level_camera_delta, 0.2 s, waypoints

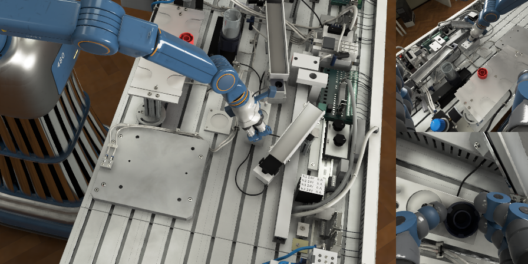R 199 1162 760, 53 84 -6, 4 -10 -99, 30, tips 0 -28 116, 15 21 116, -14 28 118. L -58 831 1134, 58 48 -66, -79 13 -60, 115, tips 0 72 116, 15 -71 117, -15 -71 117. Camera 1227, 3 85 53, 100 -3 0

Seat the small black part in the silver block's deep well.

R501506501500500500485t500505498i500500500m500493498 L501500500
